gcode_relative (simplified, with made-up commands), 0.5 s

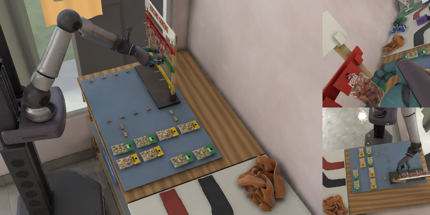R 649 230 309, 92 20 -33, 21 -98 -2, 43, tips 15 16 125, 24 74 126, 6 74 125, -10 42 58, -22 41 52. Base. Camera 360 -1272 1501, 14 69 -72, 98 -18 1

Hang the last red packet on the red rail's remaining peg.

G91 G1 X-18.6 Y-33.8 Z-11.4 A-2.4 B4.9 C0.4 S68.7
M100 (thumb) -0.5 -15.5 0.1
M100 (index) 0.2 17.3 0.1
M100 (middle) 0.7 16.0 0.2
M100 (ring) 0.3 0.6 3.2
M100 (little) -0.4 0.0 2.1
